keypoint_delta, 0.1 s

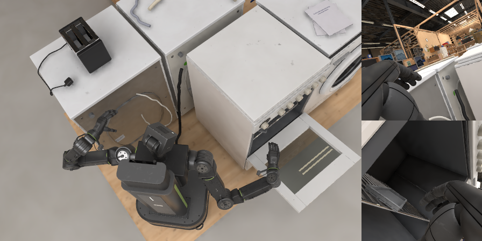R 308 1749 622, 2 68 73, 17 -72 67, 64, tips 13 1 105, 18 78 105, 3 78 105, -11 78 102, -23 80 90. L -499 1335 659, 58 68 46, -17 64 -75, 81, tips 13 10 103, 18 -89 104, 3 -90 105, -11 -90 102, -24 -88 86. Camera 2170, -11 89 43, 99 12 0

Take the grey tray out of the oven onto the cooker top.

R493495549504510475481529484t500500500i500500500m500500500r500500500l500500500 L500500500500500500500500500
